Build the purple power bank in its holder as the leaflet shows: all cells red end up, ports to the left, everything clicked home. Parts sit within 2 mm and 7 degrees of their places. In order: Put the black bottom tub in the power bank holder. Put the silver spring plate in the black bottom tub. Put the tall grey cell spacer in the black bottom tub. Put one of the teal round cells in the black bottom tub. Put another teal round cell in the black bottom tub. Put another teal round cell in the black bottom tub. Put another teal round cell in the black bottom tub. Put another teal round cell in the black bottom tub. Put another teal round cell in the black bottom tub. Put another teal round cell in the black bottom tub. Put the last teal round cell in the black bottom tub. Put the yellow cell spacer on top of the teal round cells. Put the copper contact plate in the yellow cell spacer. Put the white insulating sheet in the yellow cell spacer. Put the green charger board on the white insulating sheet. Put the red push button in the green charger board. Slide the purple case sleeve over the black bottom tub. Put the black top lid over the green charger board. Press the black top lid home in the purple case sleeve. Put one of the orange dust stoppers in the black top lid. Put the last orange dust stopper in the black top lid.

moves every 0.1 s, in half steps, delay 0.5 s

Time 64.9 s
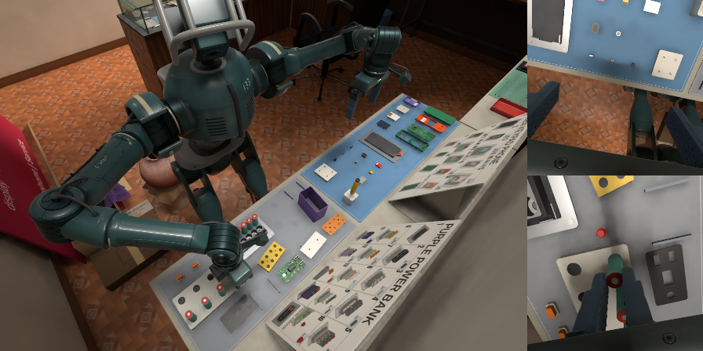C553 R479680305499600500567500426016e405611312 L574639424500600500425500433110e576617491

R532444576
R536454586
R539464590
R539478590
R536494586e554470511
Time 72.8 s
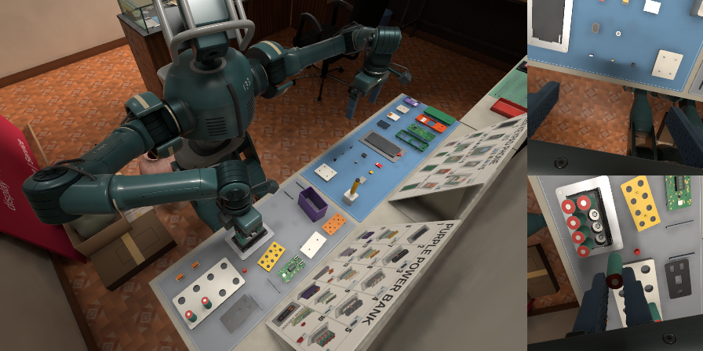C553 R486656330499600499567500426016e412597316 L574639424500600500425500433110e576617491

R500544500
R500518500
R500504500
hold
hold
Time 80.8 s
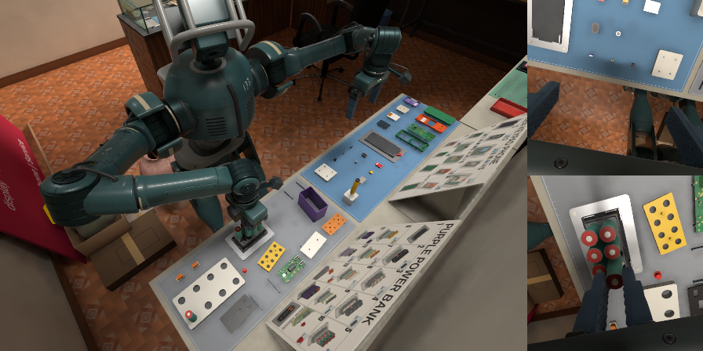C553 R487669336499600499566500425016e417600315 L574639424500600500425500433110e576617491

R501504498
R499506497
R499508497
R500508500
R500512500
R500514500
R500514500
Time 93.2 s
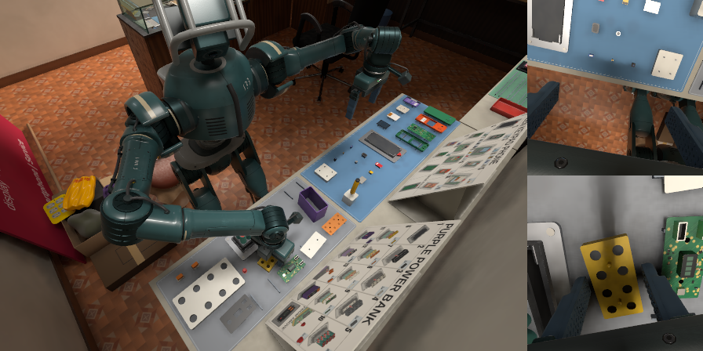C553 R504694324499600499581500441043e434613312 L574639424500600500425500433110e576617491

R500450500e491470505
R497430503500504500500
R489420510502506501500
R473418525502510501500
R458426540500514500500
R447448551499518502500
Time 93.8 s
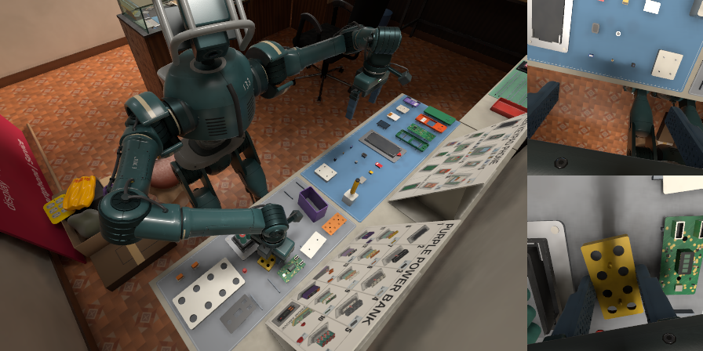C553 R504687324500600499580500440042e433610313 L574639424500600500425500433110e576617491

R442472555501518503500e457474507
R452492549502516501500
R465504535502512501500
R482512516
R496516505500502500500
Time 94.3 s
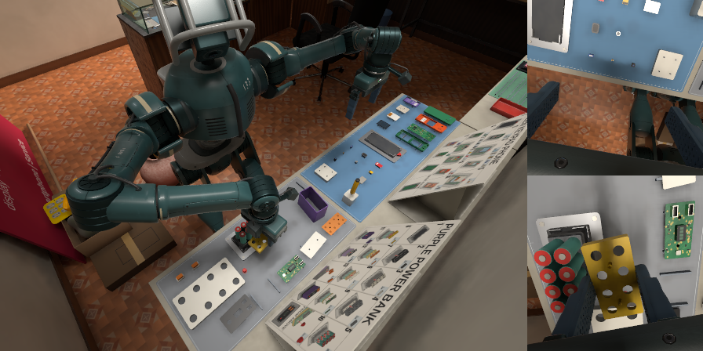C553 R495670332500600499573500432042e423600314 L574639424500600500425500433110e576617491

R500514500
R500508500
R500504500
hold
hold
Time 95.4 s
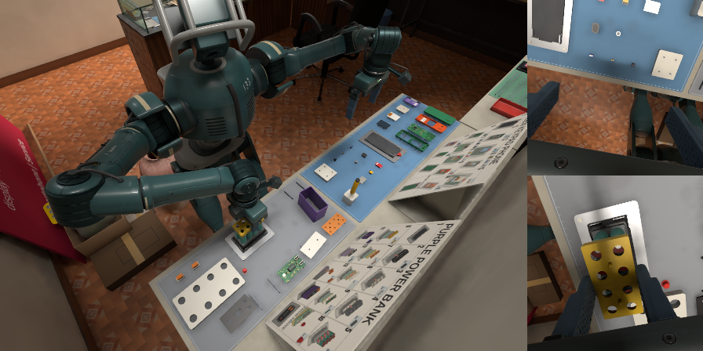C553 R487672339500600499567500426042e418600315 L574639424500600500425500433110e576617491

R500512500
R500508500
hold
hold
R498502499500500500514
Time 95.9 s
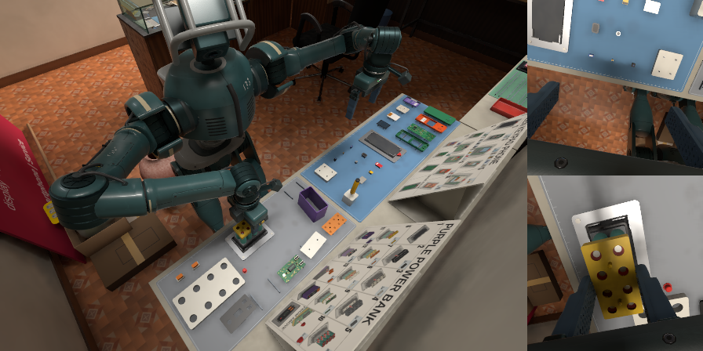C553 R487676339499600499567500426042e419601314 L574639424500600500425500433110e576617491

R498502499500500500509
hold
hold
hold
hold
R500482500
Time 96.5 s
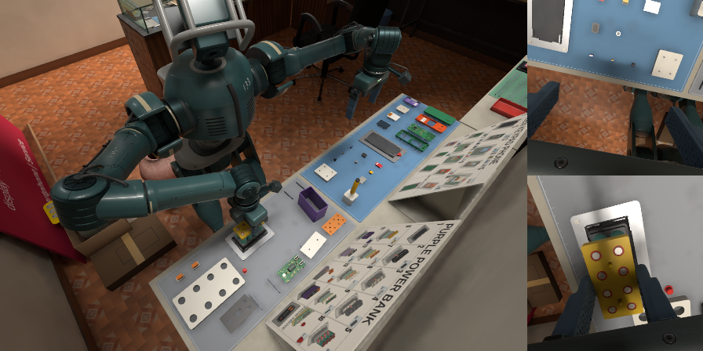C553 R487677339499600499567500426050e419602314 L574639424500600500425500433110e576617491

R504466502
R520462505
R541468507500500500503
R569478511e569480513
R592488515500500500497e591486517
R605496516e600496521
R606502517500500500496e600506525
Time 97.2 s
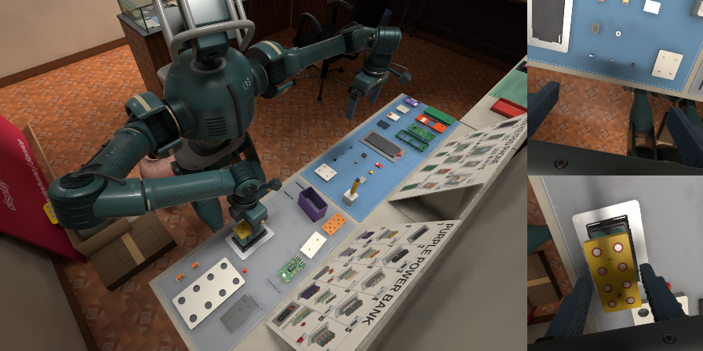C553 R488672339499600499567500426051e420599315 L574639424500600500425500433110e576617491

R606508517e598512531
R606512517501500498500e596518536
R606516517
R605522516
R603530515
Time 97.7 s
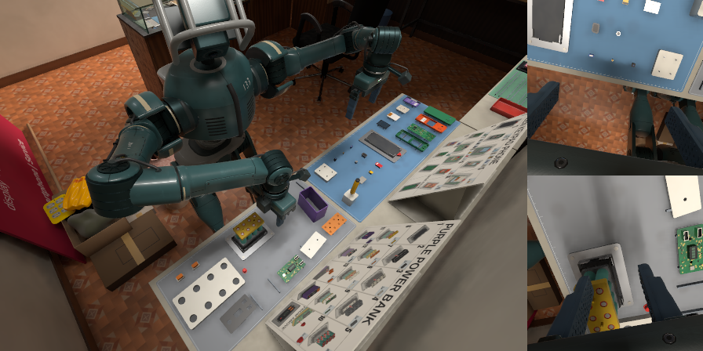C553 R510668343499600499567500426046e444597320 L574639424500600500425500433110e576616491

R596536515
R578544511
R556552507
R528562502
R508566497
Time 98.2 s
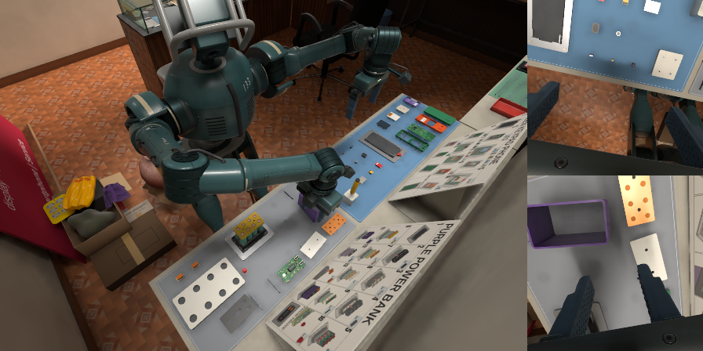C553 R541673349499600500567501426046e469605332 L574639424500600500425500433110e576616491

R499546497
R500520500
R500506500
hold
hold
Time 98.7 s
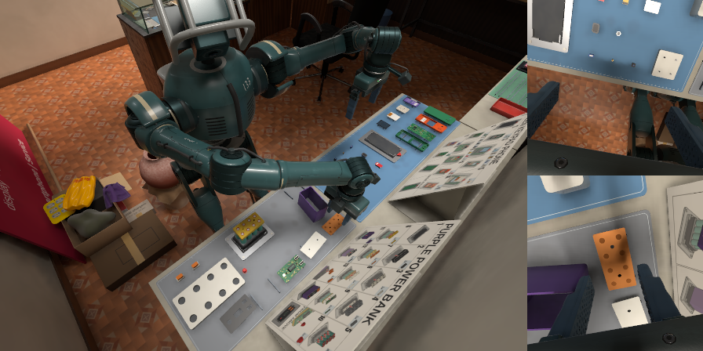C553 R554686351499600500567501426046e481617341 L574639424500600500425500433110e576616491

hold
R500508500
R498516499
R497516501
R500510500
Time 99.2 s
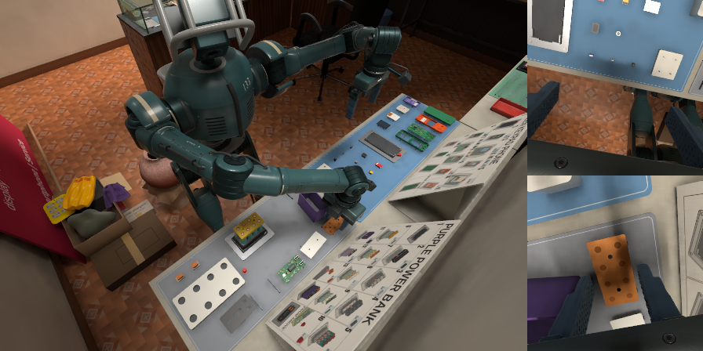C553 R554690351499600500567500426046e481619341 L574639424500600500425500433110e576616491

hold
R500502500
hold
R500500500500500500488
hold
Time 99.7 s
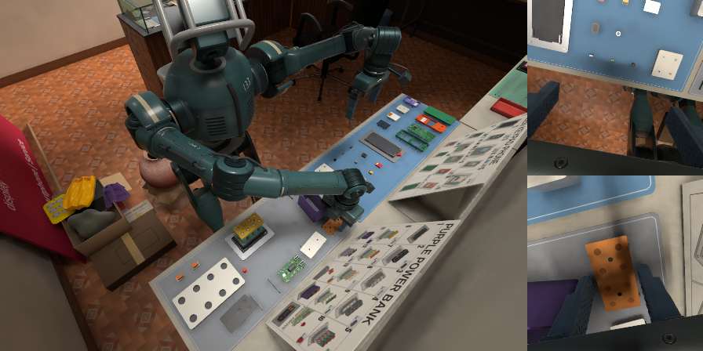C553 R554693351499600500567500426046e481620341 L574639424500600500425500433110e576616491

R500500500
R500500500500500500493
hold
hold
R500488500
R500472500
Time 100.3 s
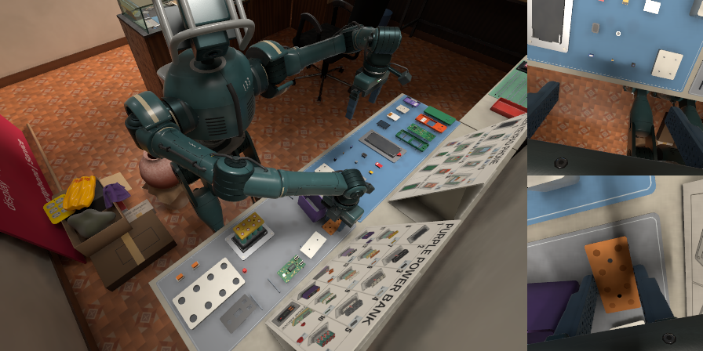C553 R554693351499600500567500426038e481621341 L574639424500600500425500433110e576616491

R500456500
R496446498
R484432497
R463424494
R434430490e440436458
R412446487
R400464484
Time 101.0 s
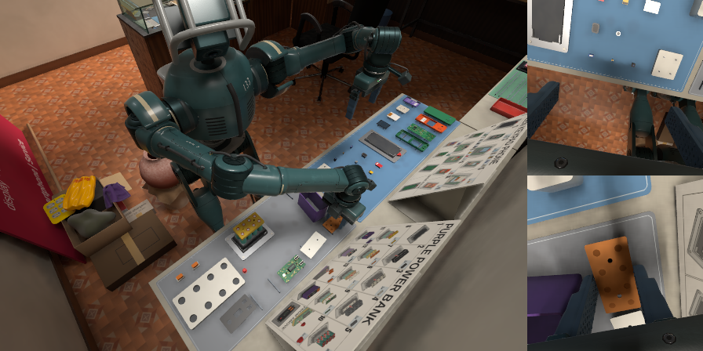C553 R554686351500600500567500426038e480616340 L574639424500600500425500433110e576616491

R395476484
R392486482
R390490481
R390496481
R392502482e400490473
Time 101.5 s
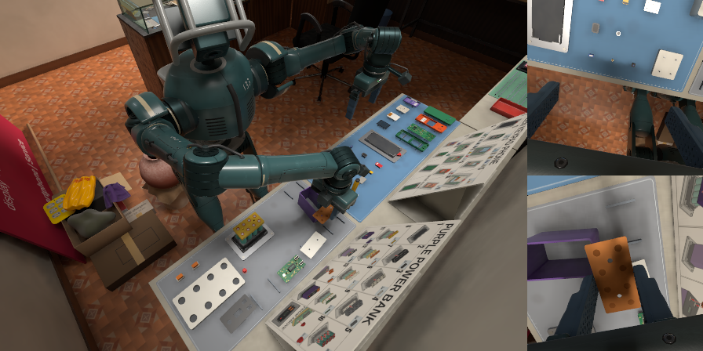C553 R538669348500600499567499426038e463601328 L574639424500600500425500433110e576617491

R394506483
R400508484
R421510486
R445512491
R471514496
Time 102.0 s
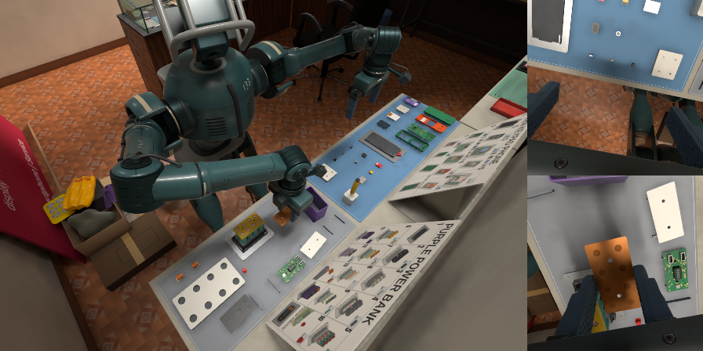C553 R509666343500600499567499426038e436596318 L574639424500600500425500433110e576617491

R492514499
R500512500
R500510500
hold
hold
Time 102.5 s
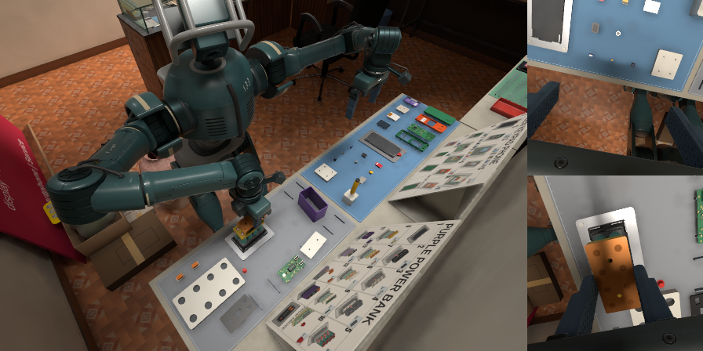C553 R488668339500600499567500426038e417599315 L574639424500600500425500433110e576617491

hold
R500504500
R499506497
R498508499
R500510500
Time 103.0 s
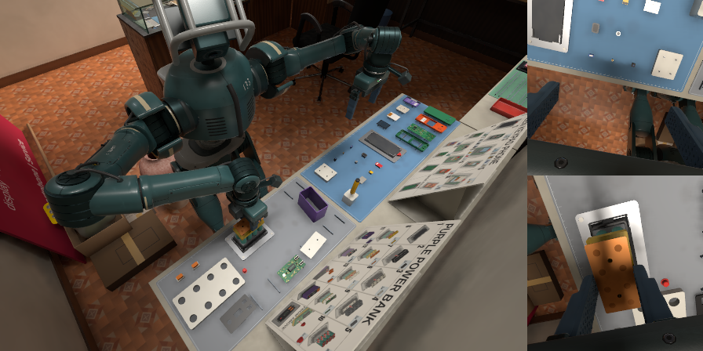C553 R487671339499600499567500426038e418600314 L574639424500600500425500433110e576617491

R500512500
R500512500
R500508500
hold
hold
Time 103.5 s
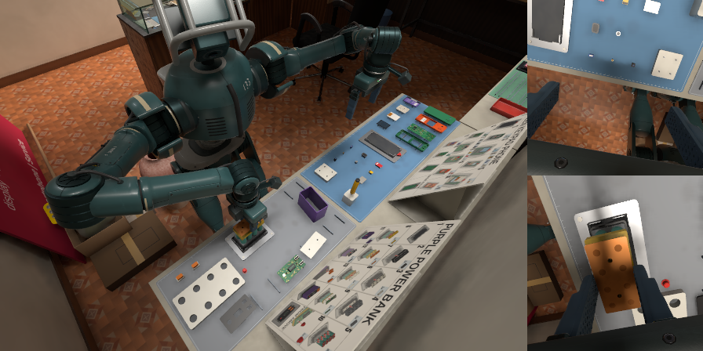C553 R487672339499600499567500426038e418601314 L574639424500600500425500433110e576617491

R500500500500500500514
R500500500500500500509
hold
hold
hold
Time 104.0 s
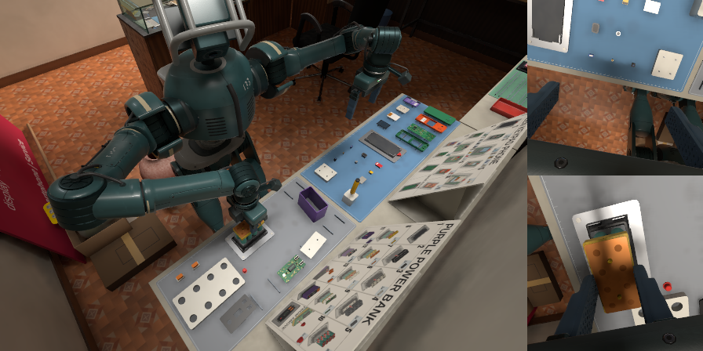C553 R487674339499600499567500426038e418601314 L574639424500600500425500433110e576617491

hold
hold
hold
hold
hold
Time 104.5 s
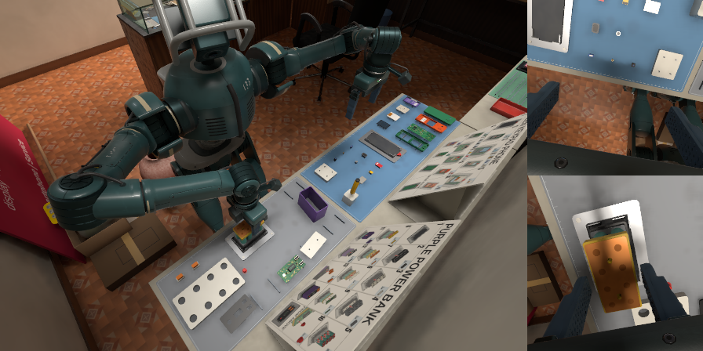C553 R487674339499600499567500426049e418601314 L574639424500600500425500433110e576617491

R500488500
R503476499e499484506
R516470498
R535470496500498500505
R563486491500494500500
R586506488500494500500
R600524488500494500500
R602534487500494500500
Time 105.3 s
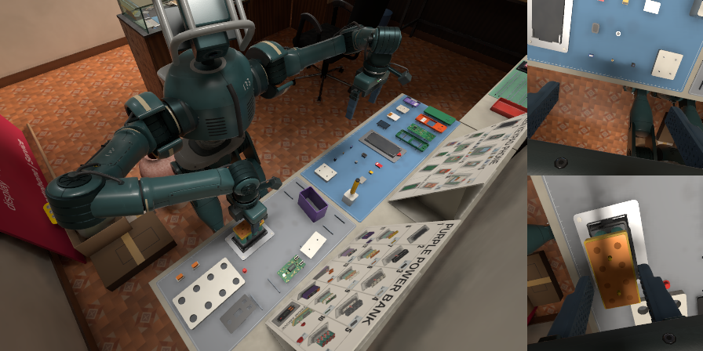C553 R488670339499600499567500426047e419599315 L574639424500600500425500433110e576617491

R600542488500494500500
R596548486499494497504e589532522
R591554488499494497500
R582558488498494499500
R559554491498496499497
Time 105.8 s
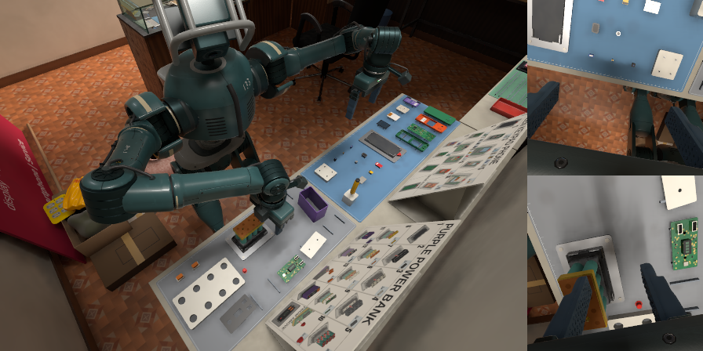C553 R508671336499600500570501429052e440601317 L574639424500600500425500433110e576617491

R536546494
R515530496
R505514498
hold
hold
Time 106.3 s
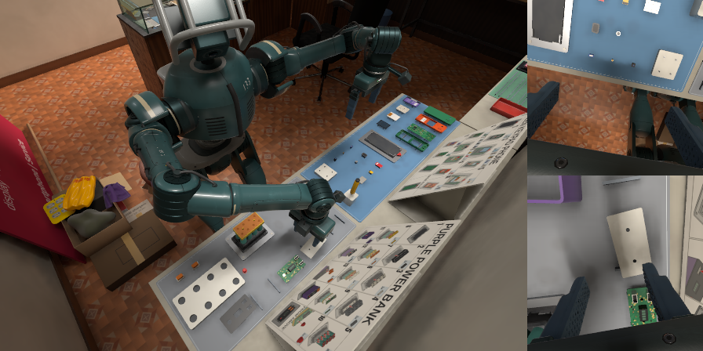C553 R532685334498600500574501433056e461612324 L574639424500600500425500433110e576616491

hold
R500508500
R500518500501498498500
R500518500
R501510498500500500500
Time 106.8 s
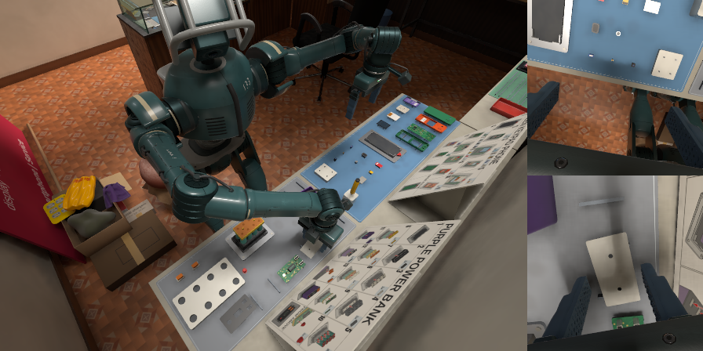C553 R536690333499600499574500433053e463615324 L574639424500600500425500433110e576616491

R500504500
hold
hold
R500500500500500500483
hold
hold
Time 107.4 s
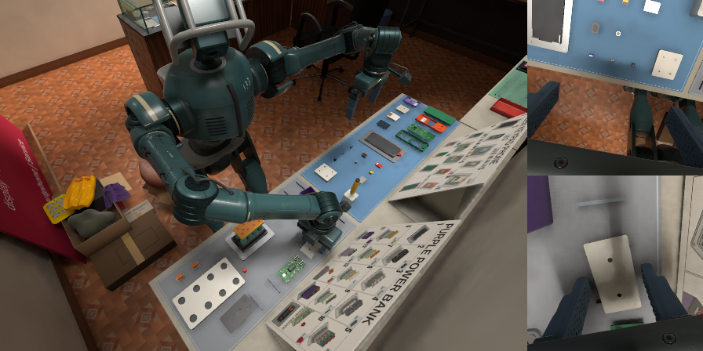C553 R536693333500600500575500433053e464617324 L574639424500600500425500433110e576616491

hold
R500500500500500500493
hold
hold
R500488500
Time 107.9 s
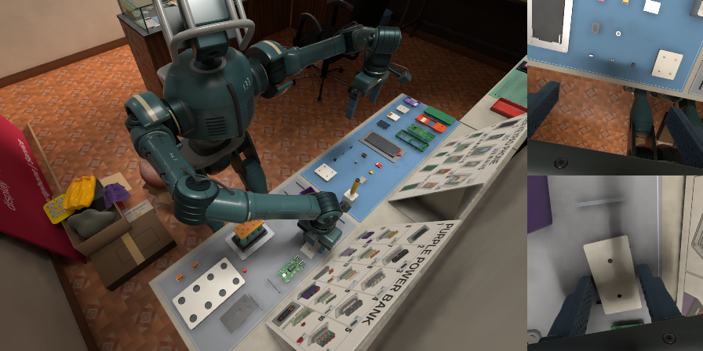C553 R536693333500600500575500433041e464617324 L574639424500600500425500433110e576616491

R497472501
R484454502500502500500
R465442504500504500500
R440440506500504500500
R423446509502504501500
R413454514502506501500e422454478
R408458514501506503500
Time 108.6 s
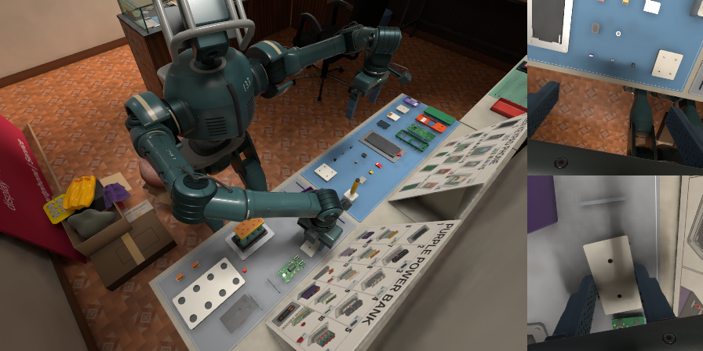C553 R534688333500600499574500433040e462613324 L574639424500600500425500433110e576616491

R405462512501506503500
R405468512501506503500
R407472513501506503500
R414476512499506502500
R431486508
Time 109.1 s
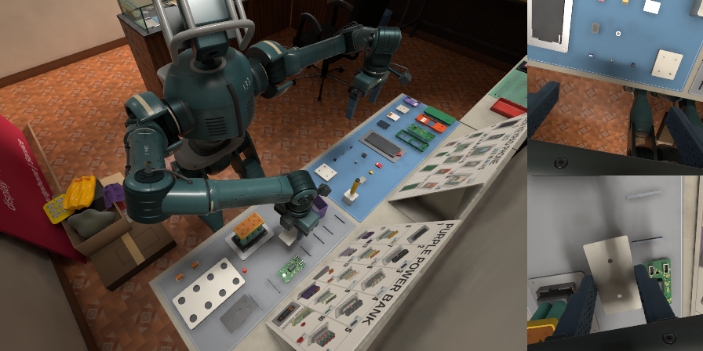C553 R514674336500600499571499430040e442601318 L574639424500600500425500433110e576616491

R451496507502504501500
R474512504
R491524500
R500522500499500502500
R500512500e508498501
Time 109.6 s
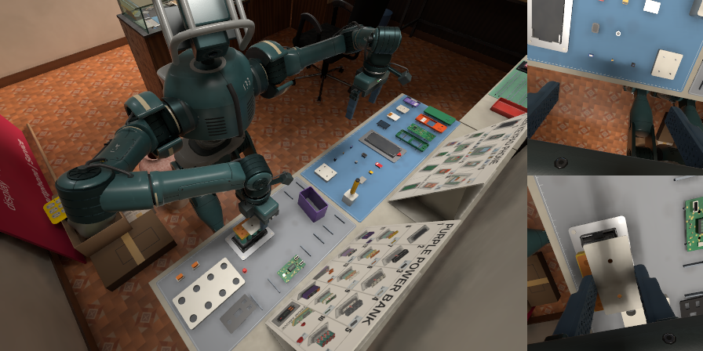C553 R491666339500600499567499426040e420598315 L574639424500600500425500433110e576616491

R500506500e501494503
hold
hold
hold
R502502501
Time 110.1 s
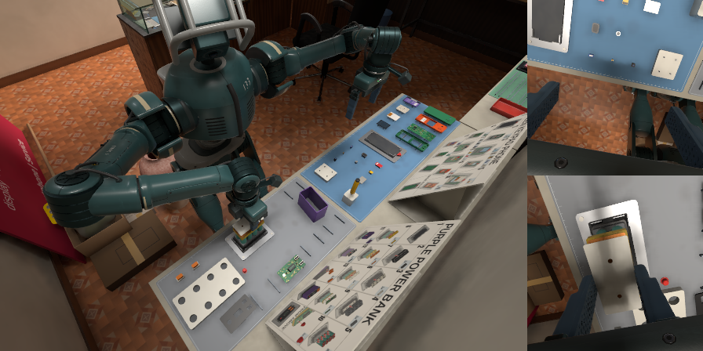C553 R487670339499600499566500425040e418599315 L574639424500600500425500433110e576616491

R502506501499500497500
R500508500
R500508500
R500510500
R500512500
R500508500
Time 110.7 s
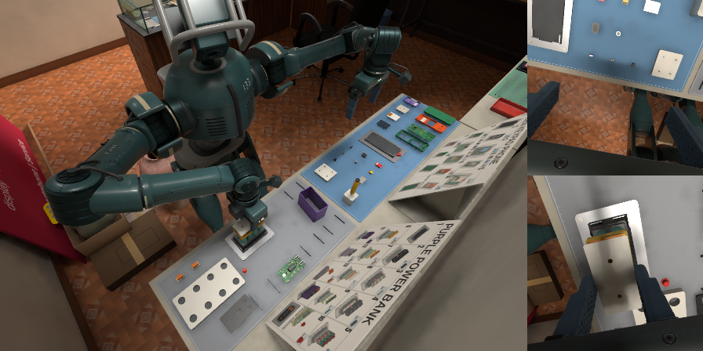C553 R487671339500600499567499425040e418599315 L574639424500600500425500433110e576617491

hold
hold
R500500500500500500514
R500500500500500500509
hold
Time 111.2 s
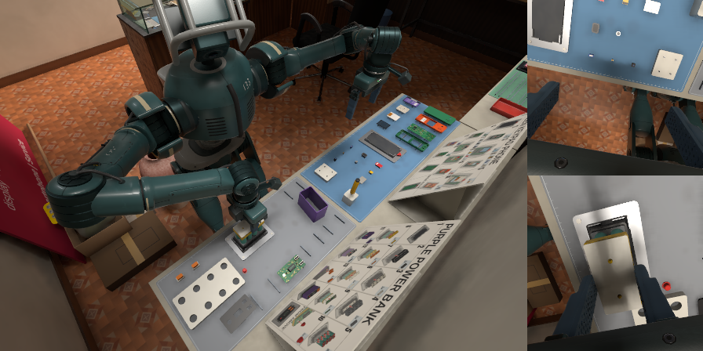C553 R487674339500600499567499425040e418600314 L574639424500600500425500433110e576617491

hold
hold
hold
R500488500
R501476498
R511470490500500500503
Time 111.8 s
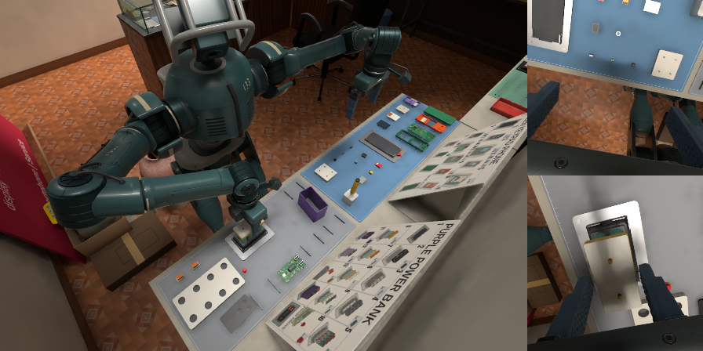C553 R487674339500600499567499425049e418600314 L574639424500600500425500433110e576617491

R527474479500500500488
R550496461
R568522447501500503475
R576542438e569522498
R576552438500500500491e570526501
R573558441
R568560445
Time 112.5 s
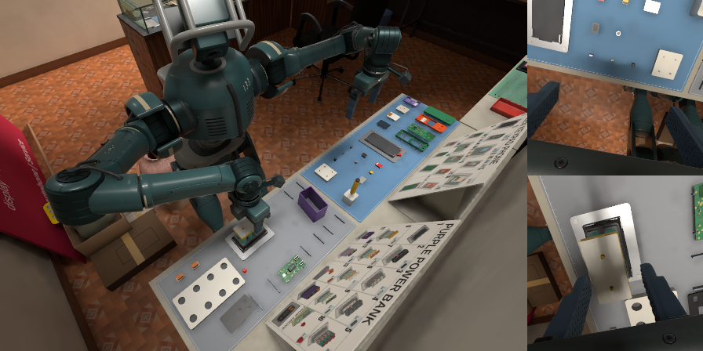C553 R492668336500600499567499425047e422599315 L574639424500600500425500433110e576617491

R553554456
R535544470
R517526486
R506512496
R501504498
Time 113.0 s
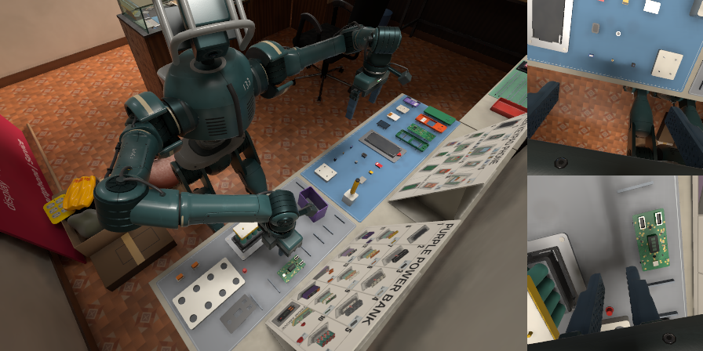C553 R511680320499600500567501425024e440608315 L574639424500600500425500433110e576616491

hold
hold
hold
R499510502
R499518502
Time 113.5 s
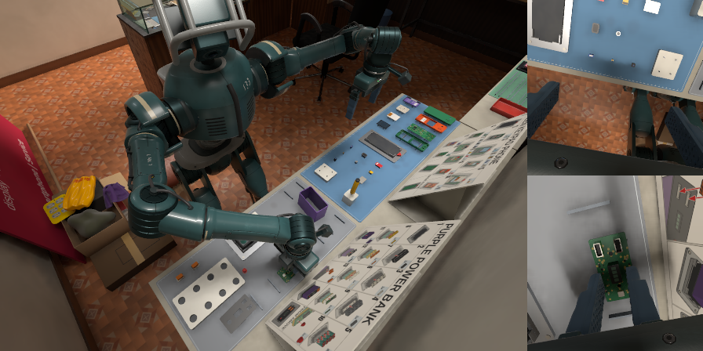C553 R518688315499600500567500426024e446613316 L574639424500600500425500433110e576617491

R500518500500498500500
R500512500
R500506500
hold
R500500500500500500476
hold
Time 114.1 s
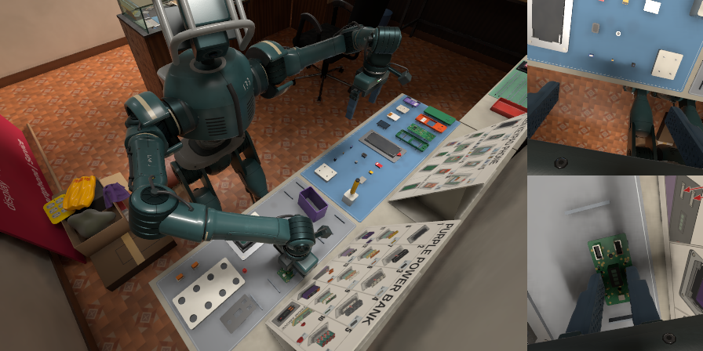C553 R518691315499600500567500426024e446614315 L574639424500600500425500433110e576617491

hold
hold
hold
hold
R500476500
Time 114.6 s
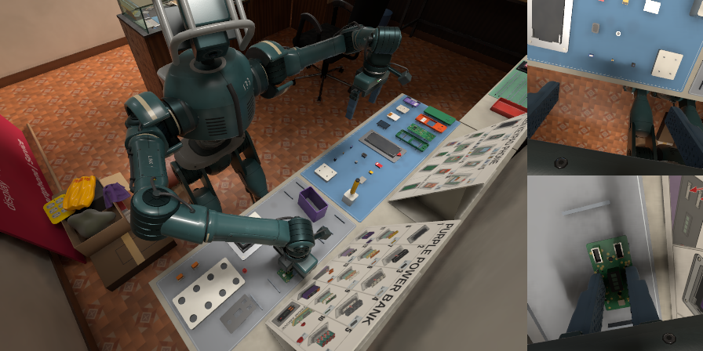C553 R518692315499600500567500426014e446614315 L574639424500600500425500433110e576617491

R497452501
R487438510
R471438524
R454440539
R438448551e442456498
R428456558
